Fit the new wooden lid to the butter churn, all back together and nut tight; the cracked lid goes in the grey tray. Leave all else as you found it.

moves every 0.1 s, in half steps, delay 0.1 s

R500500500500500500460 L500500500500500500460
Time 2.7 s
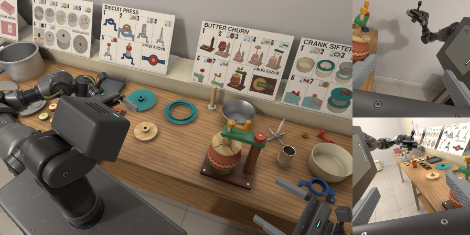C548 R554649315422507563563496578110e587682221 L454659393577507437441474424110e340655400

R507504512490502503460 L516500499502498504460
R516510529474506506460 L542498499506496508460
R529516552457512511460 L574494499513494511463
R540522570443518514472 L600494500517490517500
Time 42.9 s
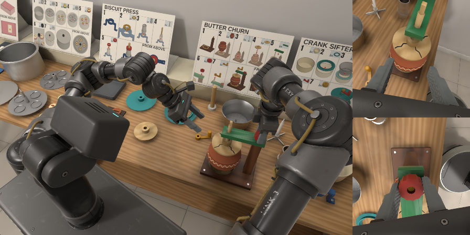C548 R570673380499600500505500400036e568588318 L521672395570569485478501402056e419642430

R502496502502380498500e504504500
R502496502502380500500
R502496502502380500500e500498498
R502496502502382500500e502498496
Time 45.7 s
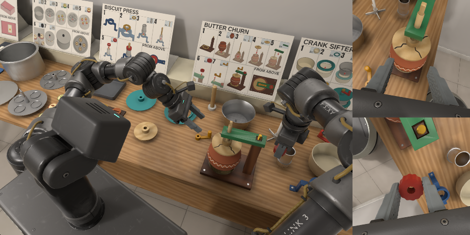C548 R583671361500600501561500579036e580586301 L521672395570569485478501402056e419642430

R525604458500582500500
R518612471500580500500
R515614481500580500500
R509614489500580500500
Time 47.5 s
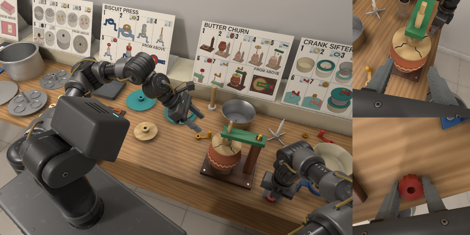C548 R589733352500600500588500453036e597631300 L521672395570569485478501402056e419642430

hold
R500500500500500500524
hold
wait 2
R500498500
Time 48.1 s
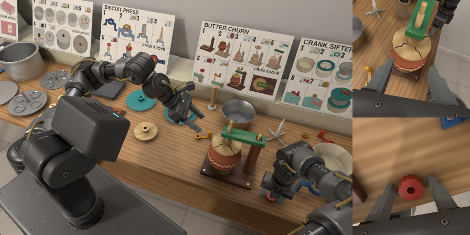C548 R589733352500600500588501452060e597631300 L521672395570569485478501402056e419642430

R500480500
R500454500502498500500
R496424506510480503500
R493402514521458509500
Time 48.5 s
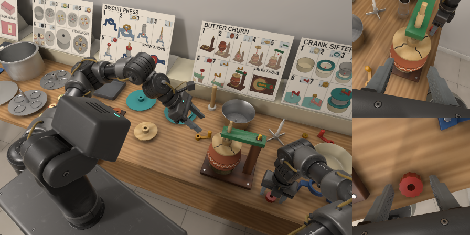C548 R589729352500600501588501453060e598629299 L521672395570569485478501402056e419642430

R490386525529440512500
R486378533533432514500
R481374541537428514500e507444445
R479376545537426514500e501450458
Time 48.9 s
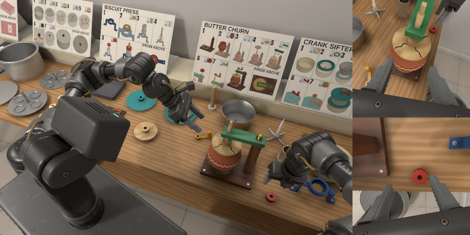C548 R586705358488597519599513494060e601615285 L521672395570569485478501402056e419642430

R475376548537426516500e496456474
R471378548537426516500
R465382550535428516500
R459386555535428514500
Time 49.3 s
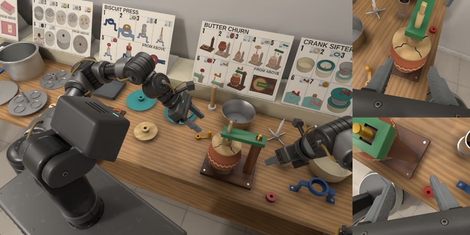C548 R582683366469590531590517541060e600608282 L521672395570569485478501402056e419641430

R444404562537428514500
R430430564537428514500
R431476552531436512500
R442516536525450510500
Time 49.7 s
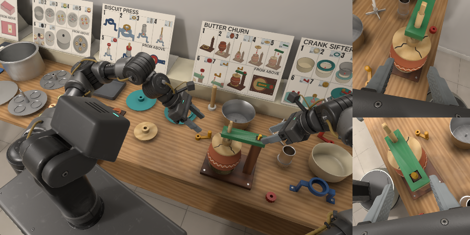C548 R570663379443577529553506585060e594603294 L521672395570569485478501402056e419641430

R463530518516470507500
hold
R496502500502496502500
hold
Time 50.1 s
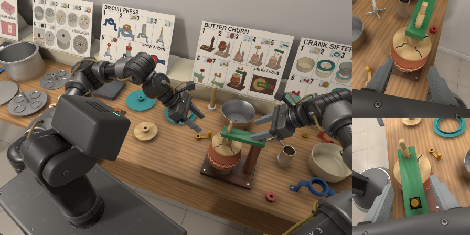C548 R564667383436572525536500593060e593607298 L521673395570569485478501402056e419641430

hold
hold
R490516503500502500500
R480532505
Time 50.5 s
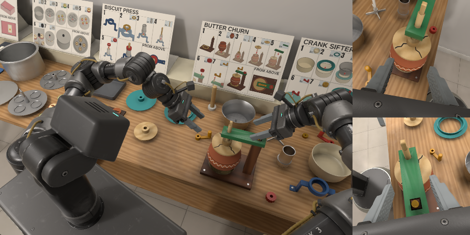C548 R564666383435572525535500594060e593607299 L521672395570569485478501402056e419642430

R474542508
R475540510
R475536510
R478530507
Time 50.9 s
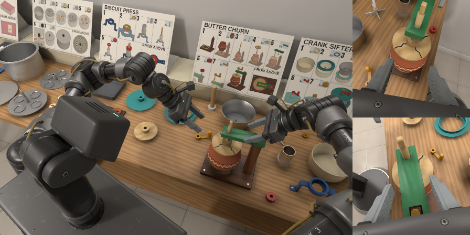C548 R560673384435572525536500593060e594611300 L521672395570569485478501402056e419642430

hold
R496506500
hold
hold
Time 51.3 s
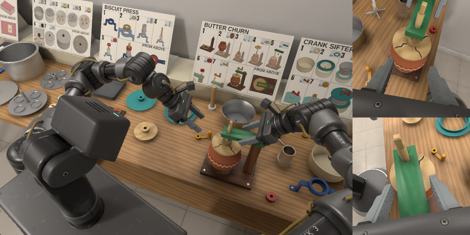C548 R557677386435572525536500593060e594614301 L521672395570569485478501402056e419642430

R500500500500502500460
R500500500500502500460
R500500498500500500460
R500498498500500500460
R500500500498500500490
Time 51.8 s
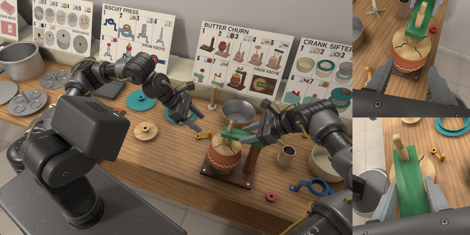C548 R557678385435572525536500593041e594614301 L521672395570569485478501402056e419642430

R500500500498500500490
R500492500500500502490
R500480498502500506500
R500462498504500508500
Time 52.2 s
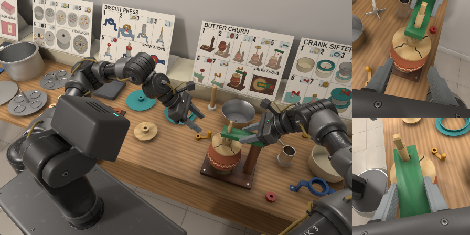C548 R557677385434571525536501593041e594614301 L521672395570569485478501402056e419642430

R500452498
R500438500
R500424500
R510416495
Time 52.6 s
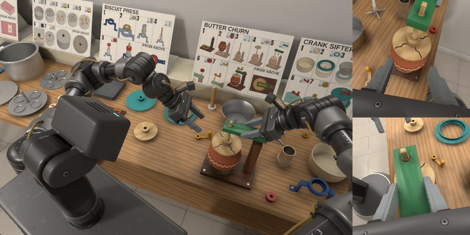C548 R557667385432569526536500593041e594608299 L521672395570569485478501402056e419642430

R527420488
R555442479 L510504497
R584472471 L530510494
R602498466 L553520489
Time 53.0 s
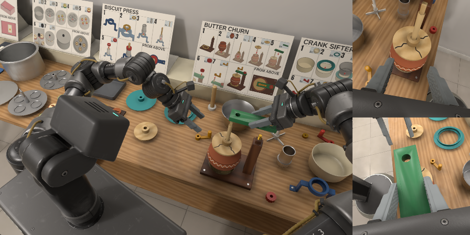C548 R564653382433569526536500593041e592601296 L522673395570569485478501402056e421642429

R606510463 L573530485
R594512466 L575532485
R578508471 L563526486
R551504481 L541516489
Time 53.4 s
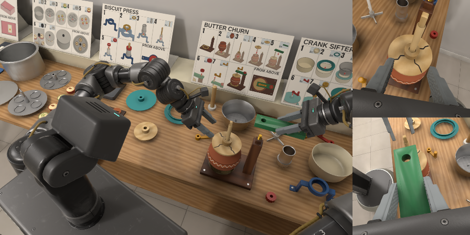C548 R582654376432569527536500593041e592600294 L534678392570570484478500402056e431645427

L518508495
R504500498
hold
hold
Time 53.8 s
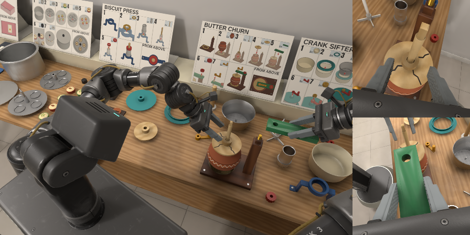C548 R588655373433569526536500593041e592599295 L539680391570569485478501402056e436646425

L512514497
L526530494
L532540494498500500500
L530538494
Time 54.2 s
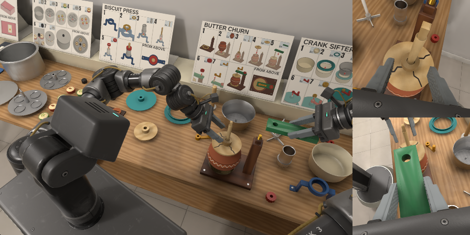C548 R588655373433569526536500593041e592599295 L542684390570569485478501402056e439649424

L524532495
L520528495
L512516497
hold
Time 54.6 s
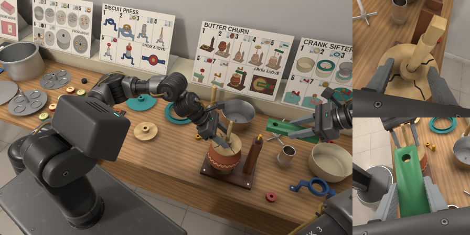C548 R588655373433569526536500593041e592599295 L547689389570569484478500402056e442653422

L500500500
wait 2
L500500500500502500460
L500500500500502500460
L500500500500500500460
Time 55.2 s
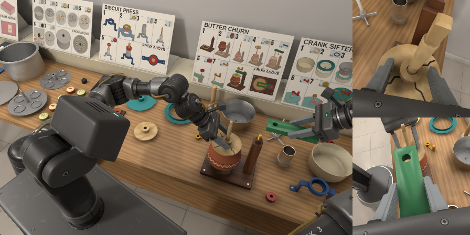C548 R588655373433569526536500593041e592599295 L547690389570569484477500403049e442653422

L498500500500500500460
L498500498500500500490
L498500498500500500490
L500492498500500500490
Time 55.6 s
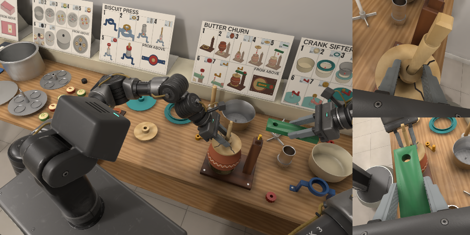C548 R588655373433569526536500593041e592599295 L547690389570569484477500403035e442653422

L500478498
L500456498
L500438500
L500422500
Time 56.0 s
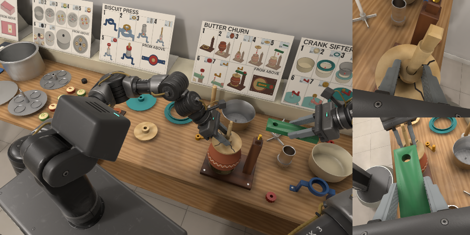C548 R588655373433569526536500593041e592599295 L547687389570569484477500403035e443651422

L500410500
L500402498
L500400498
L496398502500498500500
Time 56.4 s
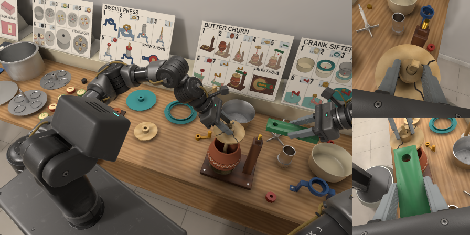C548 R588655373433569526536500593041e592599295 L547670389570569484477500403035e445639423

L491400511500494500500
L474414532500488500500
L448438559500482500500e439442514
L427470583500478500500e411466524
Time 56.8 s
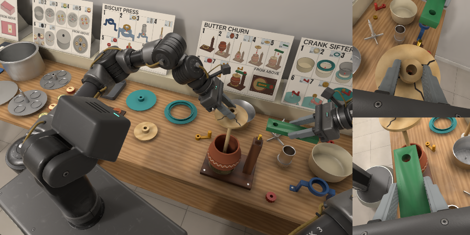C548 R589655373432569526536500593041e592599295 L545651392571569486481500402035e444625422

L415492591500476498500e403486524
L413510590500476500500
L413518590500476500500
L413524588500478500500
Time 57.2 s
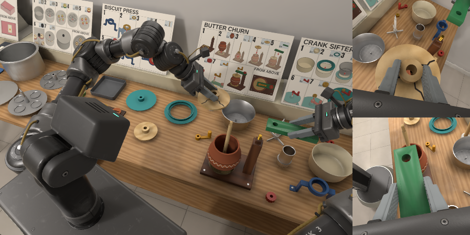C548 R588654373433569526536500593041e592600295 L530648409573569498497500400035e426621427

L411526586500476500500
L411530584500476500500
R498498500 L411532580500476500500
L411534580500476502500
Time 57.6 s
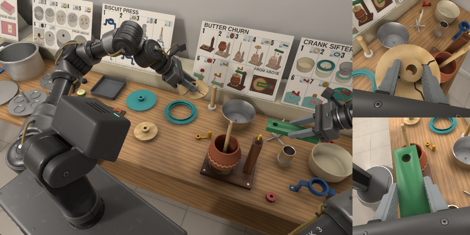C548 R588655373433569526536500593041e592600295 L514653426572569509513500401035e408626430

L411534580500476502500
L411536578500476500500
L409538578500476500500
L409538576502476500500
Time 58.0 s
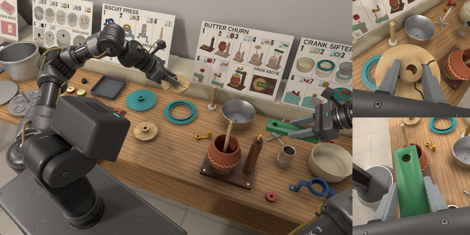C548 R588655373433569526536500593041e592599295 L496660442569569521529500404035e391632429

L408538574500476500500
L408540572500476500500
L406542572500476500500
L406544570500476500500
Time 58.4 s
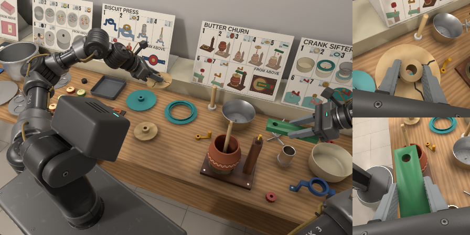C548 R588655373433569526536500593041e592599295 L476669460564569533546500411035e373638424

L404544570500476500500
L404544568502476500500
L406544568502476500500
L404546566500474500500
